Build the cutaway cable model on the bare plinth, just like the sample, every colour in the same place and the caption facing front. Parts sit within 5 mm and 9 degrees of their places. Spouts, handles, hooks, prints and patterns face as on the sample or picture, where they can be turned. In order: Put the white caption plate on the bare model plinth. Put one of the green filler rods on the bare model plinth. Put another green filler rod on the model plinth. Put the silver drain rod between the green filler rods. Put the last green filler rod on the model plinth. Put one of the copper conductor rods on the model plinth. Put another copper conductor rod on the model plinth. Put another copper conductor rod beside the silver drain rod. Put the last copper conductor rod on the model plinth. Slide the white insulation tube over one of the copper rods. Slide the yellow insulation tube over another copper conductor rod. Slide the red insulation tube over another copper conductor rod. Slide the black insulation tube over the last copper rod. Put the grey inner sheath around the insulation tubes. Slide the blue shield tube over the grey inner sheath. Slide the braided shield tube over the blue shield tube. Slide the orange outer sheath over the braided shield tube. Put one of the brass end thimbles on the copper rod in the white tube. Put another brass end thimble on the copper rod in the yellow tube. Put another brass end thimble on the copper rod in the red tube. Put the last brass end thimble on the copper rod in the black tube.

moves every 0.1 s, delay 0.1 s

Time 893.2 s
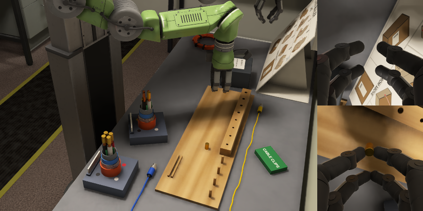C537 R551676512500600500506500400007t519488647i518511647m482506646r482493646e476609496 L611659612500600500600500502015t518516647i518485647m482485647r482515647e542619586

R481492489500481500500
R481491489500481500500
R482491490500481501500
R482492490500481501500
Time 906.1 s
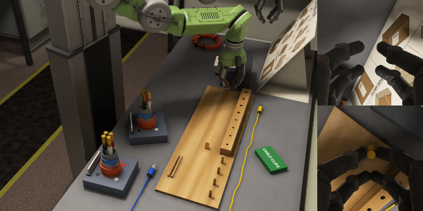C537 R565689536500600500595500531007t519490647i518514647m482507646r482493646e494609508 L611659612500600500600500502015t518516647i518485647m482485647r482515647e541619586

R482486486500483500500e481511490
R481488485500481500500e481510490
R480488485499481501500e482508491
R480488485499481501500
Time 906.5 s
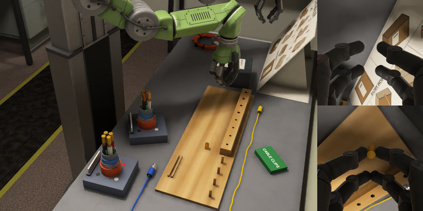C537 R559683531501600500587499550007t519490647i518514647m482507646r482493646e485613504 L611659612500600500600500502015t518516647i518485647m482485647r482515647e542619586

R480488486500481500500
R479489486500481500500
R479488486500481501500
R479488485499481501500
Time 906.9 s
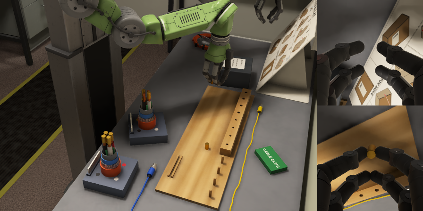C537 R551678525501600500570499572007t519490647i518514647m482507646r482493646e476617499 L611659612500600500600500502015t518516647i518485647m482485647r482515647e542618586

R480488486499481500500
R479488486500481500500
R479488486500481501500
R478488486500481501500
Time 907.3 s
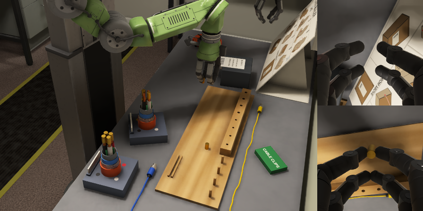C537 R543673519501600500547499588007t519490647i518514647m482507646r482493646e467618496 L611659612500600500600500502015t518516647i518485647m482485647r482515647e542618586

R478488487500481501500
R478488487500481500500
R479488486499481500500
R478489486499481500500
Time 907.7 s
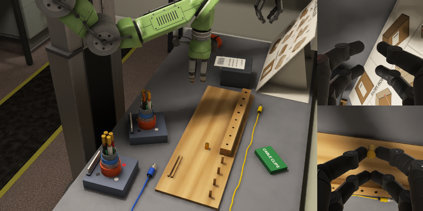C537 R533668513501600501517499599007t519490647i518514647m482507646r482493646e459619493 L611659612500600500600500502015t518516647i518485647m482485647r482515647e542618586

R478488487500481501500
R477489487500481501500
R477488487500481500500
R477488487500481500500
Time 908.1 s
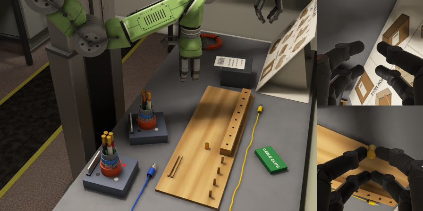C537 R525663508501600501493499600007t519490647i518514647m482507646r482493646e450618490 L611659612500600500600500502015t518516647i518485647m482485647r482515647e542618586

R477488486500481501500
R476489486499481501500
R476489486499481500500
R476488486500481500500e477488498
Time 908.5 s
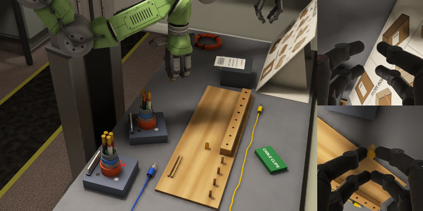C537 R516658502500600501465499594007t519490647i518514647m482507646r482493646e441617489 L611659612500600500600500502015t518516647i518485647m482485647r482515647e542618586

R476488486500481501500e477485499
R476489486500481501500e478489500
R477491487500482500500
R480495488499485500500
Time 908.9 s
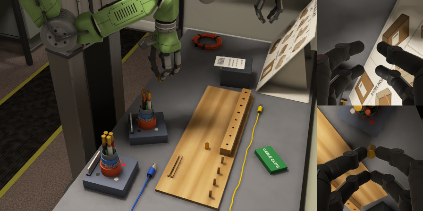C537 R505653496500600501438499578007t519490647i518514647m482507646r482493646e431613488 L611659612500600500600500502015t518516647i518485647m482485647r482515647e542618586

R483500490499488500500
R487503493500490500500
R491504495500493501500
R494503497
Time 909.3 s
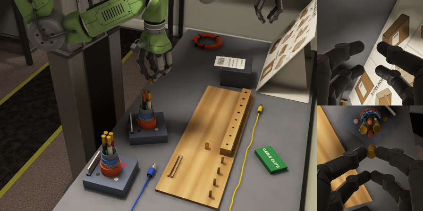C537 R498652492500600501424500565007t519490647i518514647m482507646r482493646e424613489 L611659612500600500600500502015t518516647i518485647m482485647r482515647e542618586

R496502498500499500500
R497500499500499500500
hold
hold
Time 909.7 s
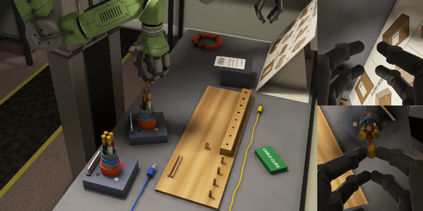C537 R497653491500600500421500562007t519490647i518514647m482507646r482493646e423613489 L611659612500600500600500502015t518516647i518485647m482485647r482515647e542618586

R499500499
hold
R499502499
R498505497
R498507496
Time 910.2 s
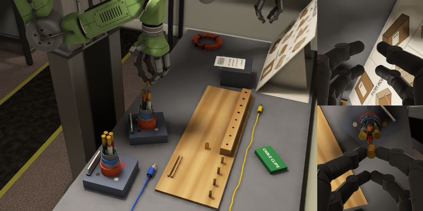C537 R497653491499600500421499562007t519490647i518514647m482507646r482493646e423613489 L611659612500600500600500502015t518516647i518485647m482485647r482515647e542618586

R498508497500501499500i500495498
R499507498
R499506499
R499506500
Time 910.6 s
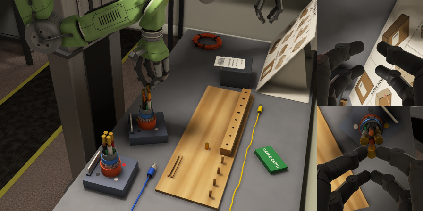C537 R496657490500600500422500562008t519490647i518514647m482507646r482493646e422615490 L611659612500600500600500502015t518516647i518485647m482485647r482515647e542618586

R499506501
R499506501
R499506500
R499506500
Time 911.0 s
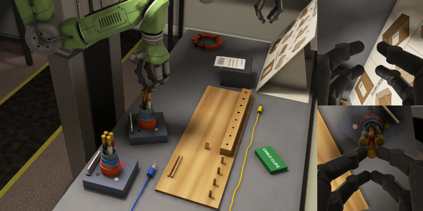C537 R497659490500600500422500562008t519490647i518514647m482507646r482493646e422616490 L611659612500600500600500502015t518516647i518485647m482485647r482515647e542618586

R499505500
R499504500
hold
hold
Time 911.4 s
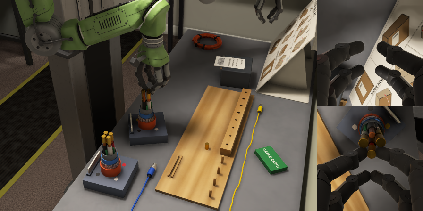C537 R497662490500600500422500562008t519490647i518514647m482507646r482493646e422617489 L611659612500600500600500502015t518516647i518485647m482485647r482515647e542618586

hold
Rt500502499i500497499m500498499r500501499
Rt500501500i500499500m500499500r500501500
Rt500499500i500501500m500501500r500499500
Rt500498500i500502500m500502500r500498500
Rt500497500i500502500m500503500r500497500
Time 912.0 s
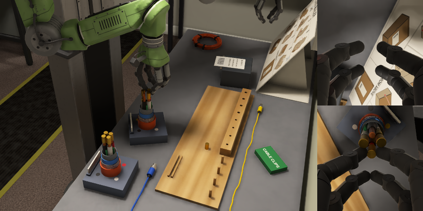C537 R497661490500600500422500562009t519490647i518515647m482507646r482493646e422617489 L611659612500600500600500502015t518516647i518485647m482485647r482515647e542618586

Rt500497500i500503500m500503500r500497500
Rt500492500i500508500m500511500r500490500
Ri500506499r500490500
Ri500503499m500509500
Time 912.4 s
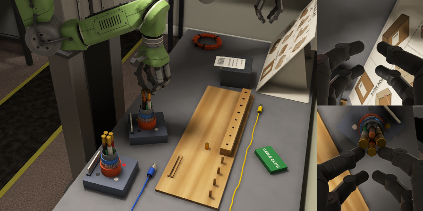C537 R497662490500600500422500562015t519487647i518518647m482510646r482490646e422617489 L611659612500600500600500502015t518516647i518485647m482485647r482515647e542618586

Ri500499500
Ri500498500
hold
Ri500499500
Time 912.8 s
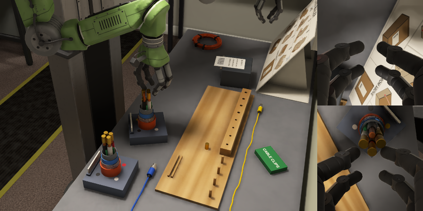C537 R497662490500600500422500562024t519480647i518521646m482520646r482480646e422617489 L611659612500600500600500502015t518516647i518485647m482485647r482515647e542618586

hold
R498497499
R498492499
R500487499500501500500
R502483499500504500500
R503484497500509500500
